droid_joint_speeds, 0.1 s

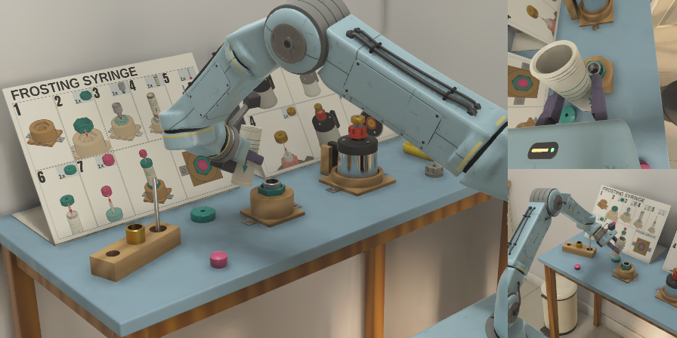R joints -20 56 -11 77 -77 79 -76, 688 -11 130, 14 -84 -53, -99 -16 -1, 39. Torso joints 561. Base. Camera -460 888 644, 74 -58 -34, -62 -78 -3

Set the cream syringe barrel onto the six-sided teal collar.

[-0.34, -0.14, -0.44, 0.88, -1.32, -1.00, 1.34, 0.60, 0.000, 0.000, 0.000, 0.00]
